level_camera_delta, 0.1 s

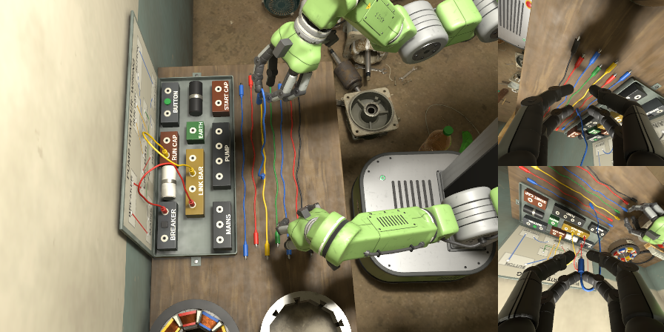R 22 898 471, -43 86 -26, 53 0 -85, 16, tips 18 -16 147, 18 16 147, -18 8 146, -18 -9 146. L 87 1156 268, -19 93 32, -85 0 -52, 22, tips 18 19 146, 18 -19 147, -18 -19 147, -18 19 147. Base. Camera 1274, -2 94 33, 100 2 0

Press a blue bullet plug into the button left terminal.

R500500500500500500501t500500500i500500500m500477487r500523487 L500500500500500500499t500500500i500500500m500500500r500500500
